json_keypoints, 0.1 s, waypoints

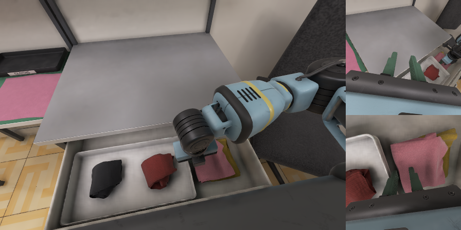R 366 -116 40, 1 -18 -98, 1 -98 18, 26. L 461 284 332, 61 -61 -51, -70 -71 1, 30. Base. Head -10 55. Camera 228 -13 510, 56 -10 -82, -17 -98 0
{"right": {"points": [365.0, -94.9, 158.3, 365.7, -93.5, 36.1, 366.4, -139.1, 44.4]}, "left": {"points": [387.9, 356.6, 392.5, 443.8, 266.0, 331.7, 478.9, 301.6, 331.5]}, "base": [0.0, 0.0, 0.000], "head": [-0.176, 0.961]}

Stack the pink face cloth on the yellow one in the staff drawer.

{"right": {"points": [366.8, -103.5, 160.4, 366.5, -98.8, 37.6, 366.8, -150.3, 46.8]}, "left": {"points": [388.2, 356.4, 391.6, 444.1, 265.8, 330.8, 479.2, 301.4, 330.6]}, "base": [-0.1, 0.0, 0.000], "head": [-0.170, 0.953]}
